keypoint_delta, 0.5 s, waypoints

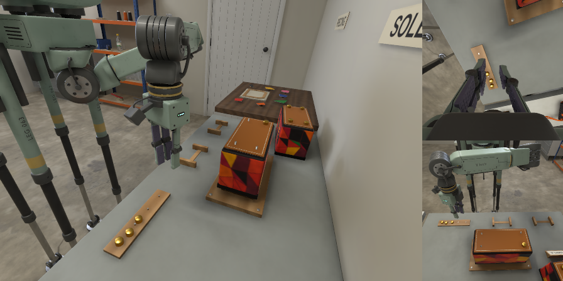R -81 267 380, 0 100 0, 77 0 -63, 26. Base. Camera 1209, 3 49 87, 100 -6 0

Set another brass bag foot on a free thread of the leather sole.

R428600446492500487506500512
